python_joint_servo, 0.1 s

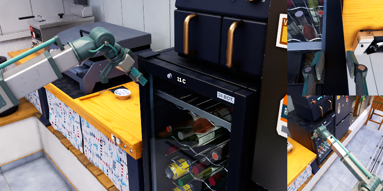R joints 4 108 134 51 7 -71 -11, 799 -30 550, 61 7 -79, -11 99 0, 42. Torso joints 686. Base. Camera 276 -1023 981, 44 80 -41, 87 -49 -5
arm.servo_j([0.075, 1.892, 0.134, 0.051, 0.124, -1.239, -0.190])
arm.gripper.move(0.042)
torso.move(0.686)
base.move(0.000, 0.000, 0.000)

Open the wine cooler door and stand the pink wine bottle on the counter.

arm.servo_j([0.082, 1.894, 0.130, 0.048, 0.140, -1.244, -0.214])
arm.gripper.move(0.032)
